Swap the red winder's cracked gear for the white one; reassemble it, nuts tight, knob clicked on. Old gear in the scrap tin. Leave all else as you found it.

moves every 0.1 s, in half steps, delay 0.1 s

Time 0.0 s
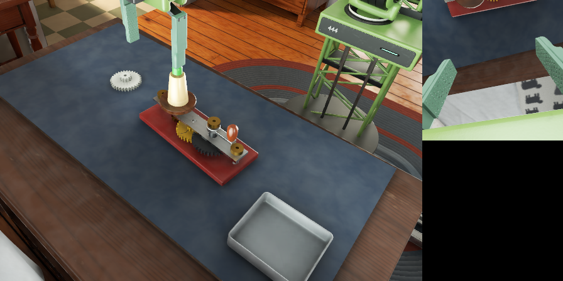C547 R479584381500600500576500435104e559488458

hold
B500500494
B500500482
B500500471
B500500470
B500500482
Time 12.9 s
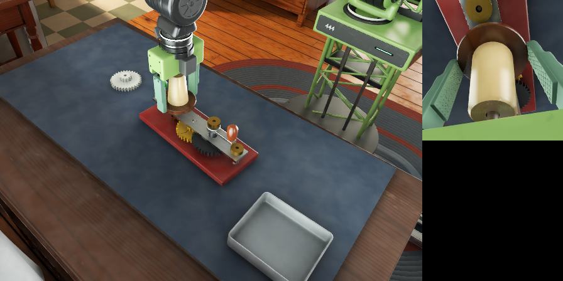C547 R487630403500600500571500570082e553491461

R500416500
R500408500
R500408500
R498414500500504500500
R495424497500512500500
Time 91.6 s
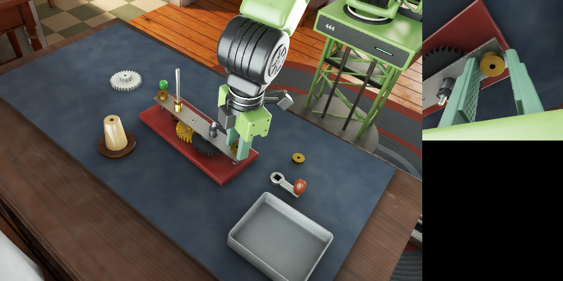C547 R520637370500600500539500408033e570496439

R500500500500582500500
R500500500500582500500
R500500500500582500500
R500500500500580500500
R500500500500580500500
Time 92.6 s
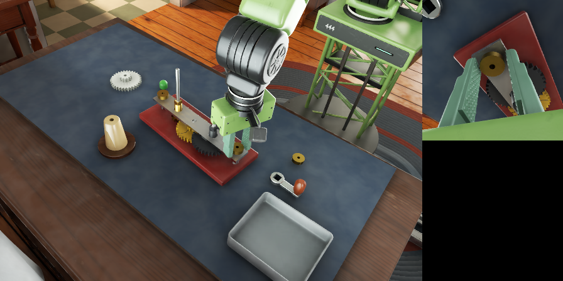C547 R520637370500600500409501459033e570496438

R500500500500550500490
R500500500500486500500
R500500500500436500500
R500498500500420500500
R500498500500418500500
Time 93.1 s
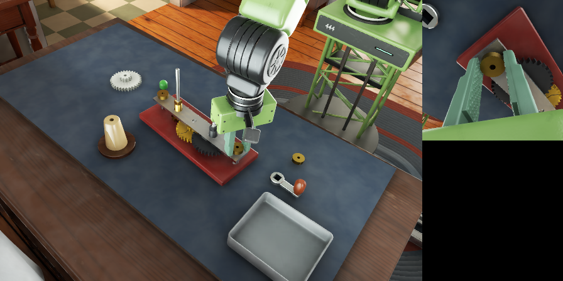C547 R520637370500600500409501458027e570496438

R500498500500418500495
R500498500500418500500
R500498500498418500500
R500498500498418500500
R500498500500418500500
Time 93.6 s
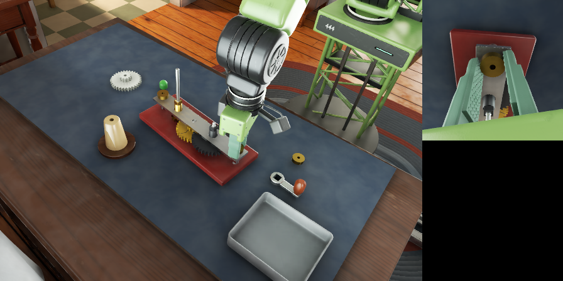C547 R520637370501600500464500407027e570496439

R500498500500418500500
R500498500500418500500
R500498500500418500500
R500498500500418500500
R500498500500418500500
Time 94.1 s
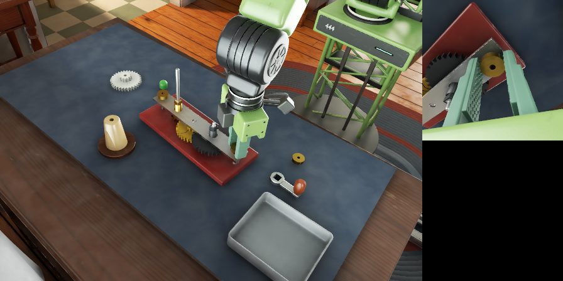C547 R520637370500600500539500408027e570496439

R500498500500418500500
R500498500500418500500
R500498500498418500500
R500498500498420500500
R500498500500420500500
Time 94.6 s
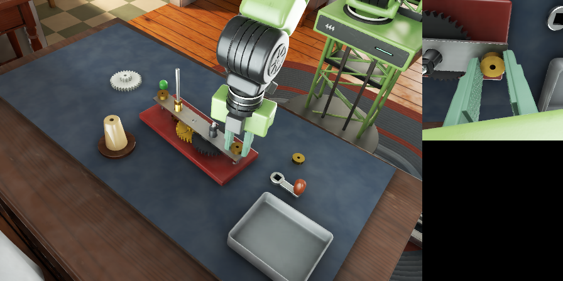C547 R520637370500600500592500462027e570496439

R500498500500418500500
R500498500500418500500
R500498500500418500500
R500498500500418500500
R500498500500418500500
